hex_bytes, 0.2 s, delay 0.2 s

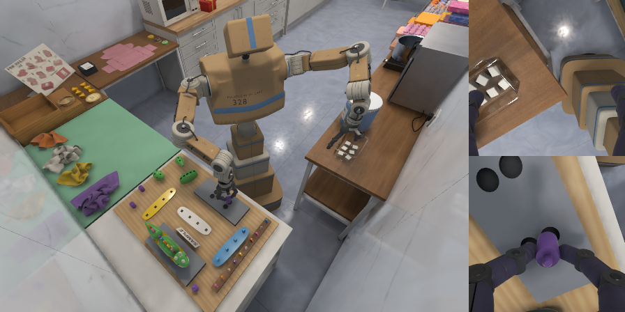R -100 1032 537, 0 100 1, 94 0 33, 19, tips 0 -17 146, 0 18 146. L 479 874 736, 0 100 0, -96 0 -29, 126, tips 0 75 146, 0 -74 147. Base. Camera 1915, -5 79 61, 100 7 0

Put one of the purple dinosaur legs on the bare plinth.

7FC8018058067EF801F828008008008008008007FE8047FE800800800000800800800800800800800800800
